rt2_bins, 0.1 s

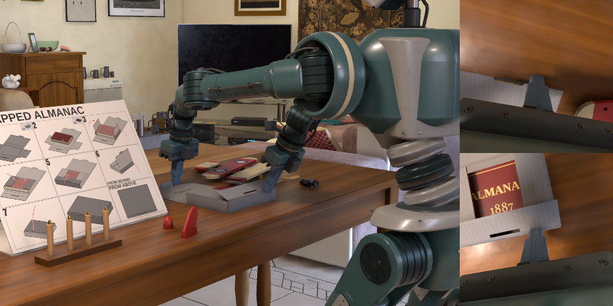R 341 162 42, 45 16 -88, 34 -94 0, 0. L 639 282 14, 17 6 -98, 35 -94 0, 0. Base. Camera -1149 1112 445, 86 -48 -18, -49 -87 0

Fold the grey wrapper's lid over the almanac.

0 128 128 128 128 128 128 252 127 128 128 128 128 128 254 128 128 128
